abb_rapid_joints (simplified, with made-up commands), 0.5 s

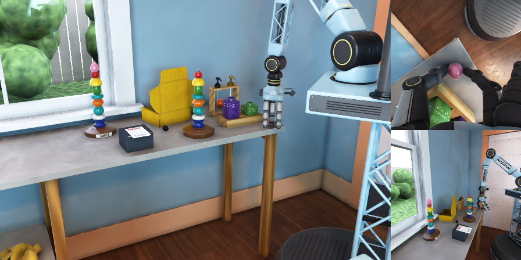R joints 39 43 4 132 -29 5 -115, 434 -260 28, 1 0 -100, -31 95 0, 34, tips 0 -31 176, 30 124 157, 0 26 178, -30 124 157. Torso joints 567. Camera -100 1554 666, 44 -83 -35, -89 -46 -1
MoveAbsJ [38.7,43.3,4.0,132.1,-28.9,4.8,-114.9], v10, fine, tool0;
g_MoveTo 34.0;
Set_thumb [0.0,-30.9,176.0];
Set_index [30.3,124.5,157.1];
Set_middle [0.0,26.4,178.5];
Set_ring [-30.3,124.5,156.8];
Set_torso [566.5];

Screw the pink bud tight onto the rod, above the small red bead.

g_MoveTo 15.0;
Set_thumb [0.0,-18.1,171.9];
Set_index [30.3,116.4,163.5];
Set_middle [0.0,5.9,171.1];
Set_ring [-30.3,116.5,163.2];
